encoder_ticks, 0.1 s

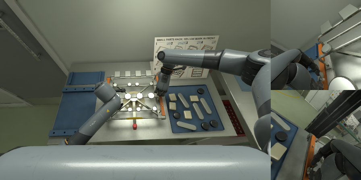R joints 65 46 -88 82 118 -77 -129, 472 -154 112, 3 11 -99, -97 26 0, 5, tips 17 31 124, 25 62 125, 6 44 75, -13 40 67. L joints -4 20 -38 110 -23 -83 63, 460 182 112, -5 12 -99, -91 -41 0, 5, tips 17 -30 124, 25 -61 125, 6 -44 75, -13 -40 67. Torso joints 869. Base. Head 0 60. Camera 117 0 753, 50 0 -87, 0 -100 0
2793,2574,1041,2983,3390,1169,582,5,17,31,124,25,62,125,6,44,75,-13,40,67,1999,2279,1618,3294,1789,1107,2762,5,17,-30,124,25,-61,125,6,-44,75,-13,-40,67,869,0,0,2048,2047,2730

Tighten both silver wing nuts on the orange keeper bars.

2772,2632,1053,3030,3425,1277,717,5,16,32,124,24,62,125,6,44,75,-13,40,67,1985,2374,1612,3345,1885,1224,2642,5,17,-31,124,25,-61,125,6,-44,75,-13,-40,67,869,0,0,2048,2048,2730
